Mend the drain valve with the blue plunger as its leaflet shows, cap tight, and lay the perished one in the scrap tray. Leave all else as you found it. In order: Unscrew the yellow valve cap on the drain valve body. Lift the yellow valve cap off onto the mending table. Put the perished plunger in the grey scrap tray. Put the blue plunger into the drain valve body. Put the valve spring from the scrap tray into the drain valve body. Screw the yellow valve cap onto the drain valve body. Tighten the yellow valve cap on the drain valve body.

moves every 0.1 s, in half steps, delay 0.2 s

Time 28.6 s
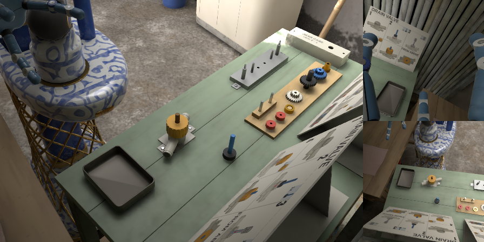C545 R441586387579512440439513422142t500418647i571541647m429541647e409544496

hold
R516506500509498502500t500506500i495497500m505497500
R538514498520494507500t500512500i490494500m510494500
R557520498533490510500i490494500m510494500
R562524500544488513500t500509499i491495499m509495499
R561524505548488514500t500506500i491495500m509495500
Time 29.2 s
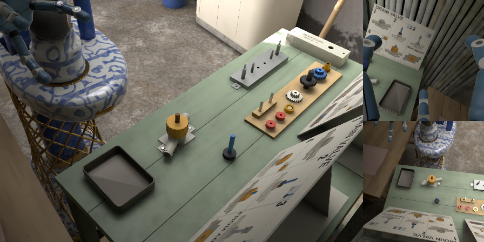C545 R447588387580520444441519422131t500427647i564537647m436537647e409544496

R557524507550488516500t500506500i490495500m510495500
R553528505553490518500t500506500i490494500m510494500
R552530507551492520500t500507500i490494500m510494500
R551530511551494520500t500507500i490494500m510494500
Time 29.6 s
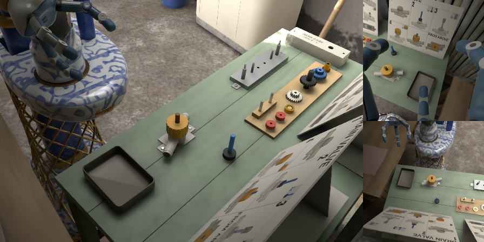C545 R459594388580547464444540428108t500435647i553531647m447531647e411542490

R549532513552496523500t500508500i490494500m510494500
R550536516552500525500t500508500i496498500m504498500
R550540519551502530500t500509500i496498500m504498500
R553546524548506536500t500509500i497498500m503498500
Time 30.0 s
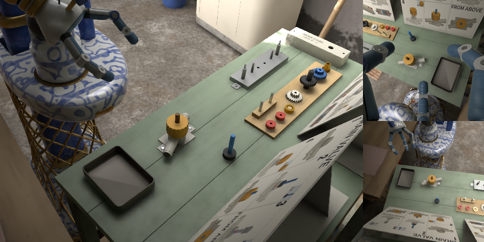C545 R470602391571570490438555445085t500444647i541524647m459524647e414539478

R556552526545510540500t500505500
R560558535536516544500t500507499i489493498m511493498
R560564543525522548500t500502500i499500500m501500500
R562570550511526552500t500506499i493496499m507496499
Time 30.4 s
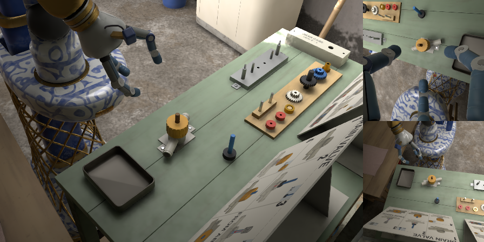C545 R481614397549586513419550469074t500453647i538522647m462522647e418539463

R564574551499528551500t500501501i504503501m496503501
R564576551488528545500
R561576552480524536500
R546568542482518524500t500499500
